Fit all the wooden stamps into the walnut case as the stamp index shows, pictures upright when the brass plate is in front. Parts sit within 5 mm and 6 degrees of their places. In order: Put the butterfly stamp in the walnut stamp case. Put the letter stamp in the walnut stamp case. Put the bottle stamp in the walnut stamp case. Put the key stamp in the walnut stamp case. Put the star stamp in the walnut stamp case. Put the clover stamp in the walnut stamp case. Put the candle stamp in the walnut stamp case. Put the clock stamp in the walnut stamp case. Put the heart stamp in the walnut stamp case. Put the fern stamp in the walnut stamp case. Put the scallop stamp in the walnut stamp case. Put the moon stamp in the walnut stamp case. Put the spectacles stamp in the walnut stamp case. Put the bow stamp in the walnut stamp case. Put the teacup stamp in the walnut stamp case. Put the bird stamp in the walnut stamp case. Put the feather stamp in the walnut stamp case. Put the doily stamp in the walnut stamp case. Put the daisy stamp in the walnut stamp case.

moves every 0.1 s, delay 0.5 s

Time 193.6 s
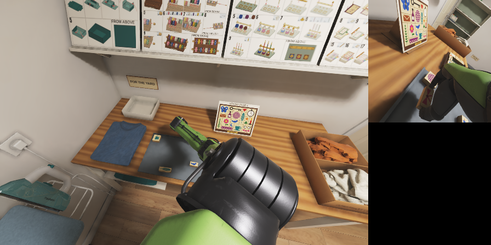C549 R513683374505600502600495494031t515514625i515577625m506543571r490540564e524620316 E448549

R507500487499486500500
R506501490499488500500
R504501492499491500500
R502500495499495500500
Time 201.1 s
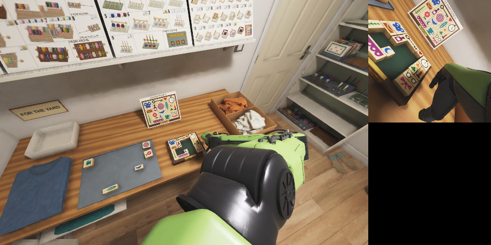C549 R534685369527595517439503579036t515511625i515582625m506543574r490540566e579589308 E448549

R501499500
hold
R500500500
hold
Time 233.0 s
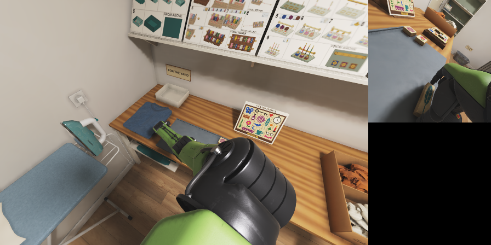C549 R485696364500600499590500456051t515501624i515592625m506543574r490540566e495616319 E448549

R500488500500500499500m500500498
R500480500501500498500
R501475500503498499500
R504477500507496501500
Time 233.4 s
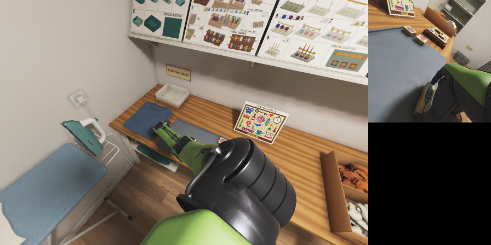C549 R485695363500600499590500456050t515502624i515591625m506543573r490540565e495616319 E448549

R507483499511493504500
R516488497511490505500
R531492496508487501500
R543495497505484498500
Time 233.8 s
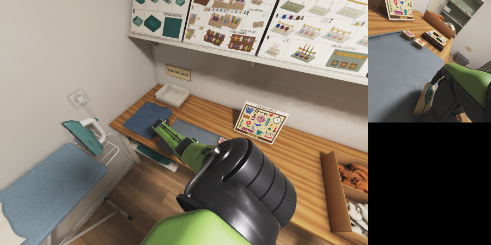C549 R485688364501600502590500457050t515502624i515591625m506543572r490540564e500619316 E448549

R546497498503479497500
R544499498502475497500
R541500498502472497500
R536500499502470497500
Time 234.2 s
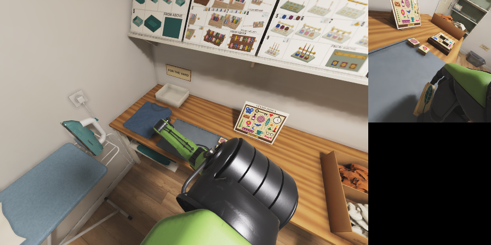C549 R492682363496599516595509472050t515502624i515591625m506543572r490540564e517625309 E448549

R533499499501470496500
R531499499500470495500
R529500500500471495500
R528500500499471494500
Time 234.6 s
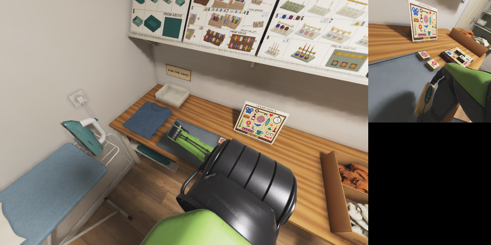C549 R511681362494598518600505508050t515502624i515591625m506543572r490540564e542624302 E448549

R528500499498471493500
R527500499497471493500
R526500500497472494500
R523500500496474495500
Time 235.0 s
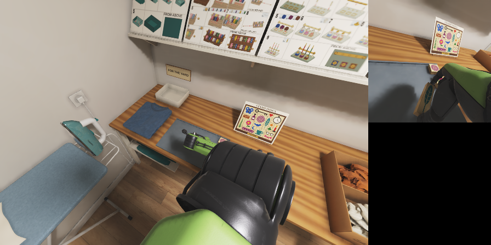C549 R526681362493599515583497555050t515502624i515591625m506543572r490540564e563613299 E448549

R521500500496476496500
R518499500496480498500
R514499499495484499500
R509500499496489499500
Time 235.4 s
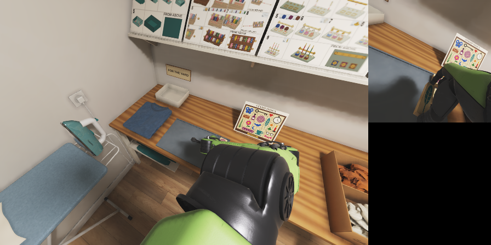C549 R536681362498600509556494583050t515502624i515591625m506543572r490540564e578597302 E448549

hold
R501500499
hold
hold
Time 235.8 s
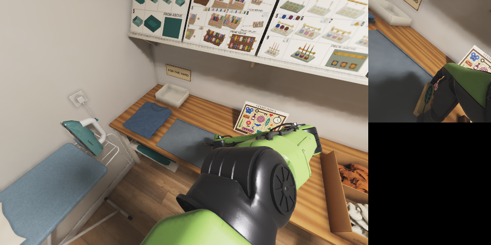C549 R544681361500600502527498596050t515502624i515591625m506543572r490540564e583581310 E448549

B496500503
B485500513
B470499528
B457498542
R502498498 B448498549
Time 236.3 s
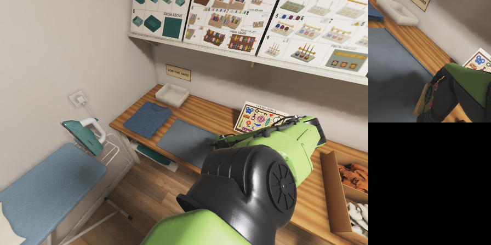C549 R545681361500600501523499597050t515502624i515591625m506543572r490540564e583579312 E448549

B444497551
B445497551
B452498544
R499501501 B464499532
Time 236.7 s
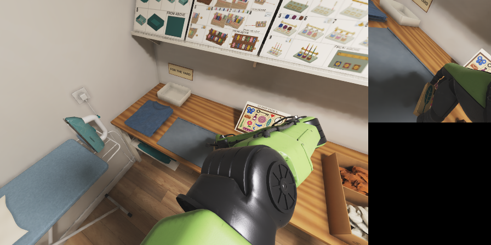C549 R546681361500600501523499597050t515502624i515591625m506543572r490540564e584579311 E448549

B478499520
B492500505
R499500501 B500500488
R499500501 B502500473
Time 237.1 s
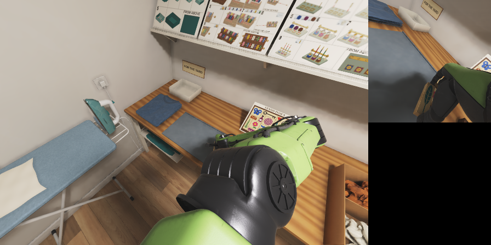C549 R545681362500600501523499597050t515502624i515591625m506543572r490540564e583579312 E448549

R501500500 B500500460
B500500448
R503499498 B500500438
B500500431
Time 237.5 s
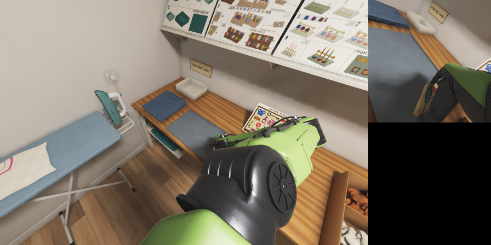C549 R545681362500600501523499597050t515502624i515591625m506543572r490540564e583579312 E448549

B500500428
B500500427
B500500429
B500500435
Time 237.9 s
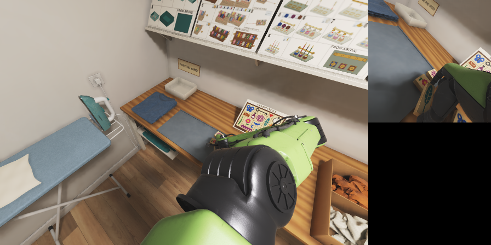C549 R546681361500600501524499597050t515502624i515591625m506543572r490540564e585578310 E448549

B500500443
B500500454
B500500467
R499500500 B500500482
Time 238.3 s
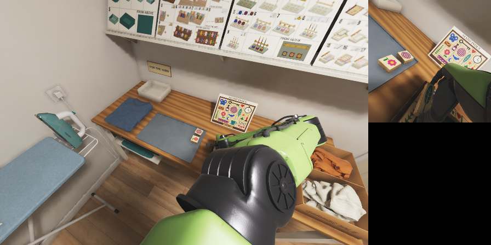C549 R546681361500600501523499597050t515502624i515591625m506543572r490540564e586578310 E448549

R499500500
R498500500
hold
hold
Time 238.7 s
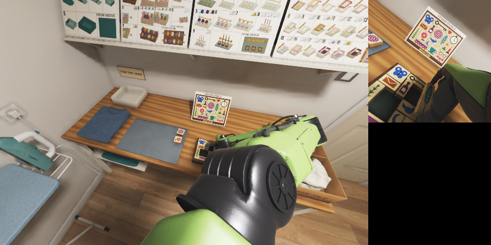C549 R546681361500600501523499597050t515502624i515591625m506543572r490540564e584578311 E448549

hold
R499504501
R498508502500499500500
R499509501
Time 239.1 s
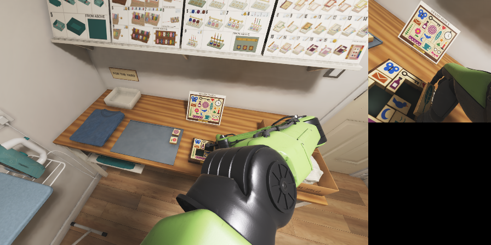C549 R545681361500600501523499597050t515502624i515591625m506543572r490540564e583579311 E448549

R499507500
R499504500500500501500
hold
hold
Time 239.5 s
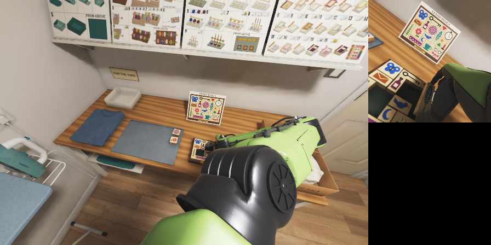C549 R545683361500600501523499597050t515502624i515591625m506543572r490540564e583582309 E448549

R500500500
hold
R500501500
R500503500500499500500
